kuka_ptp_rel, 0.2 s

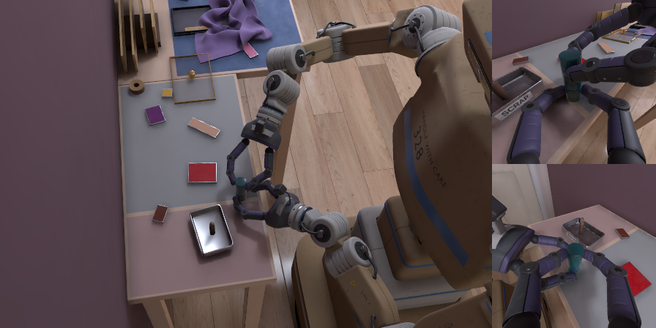R joints 31 40 -27 115 -52 -15 149, 457 -115 65, 48 75 -45, 84 -54 0, 19, tips 0 -17 146, 0 19 146. L joints 41 9 -80 96 16 -41 128, 456 -110 17, 69 -64 -34, -68 -73 0, 20, tips 0 18 145, 0 -19 146. Torso joints 390. Base. Camera 565 471 1103, -10 -52 -85, -99 15 3

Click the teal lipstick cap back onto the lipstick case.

R: GRIP(5.8)
R: SET_thumb({thumb_x 0.0, thumb_y -13.7, thumb_z 5.2})
R: SET_index({index_x 0.0, index_y 18.0, index_z 7.0})
L: GRIP(5.2)
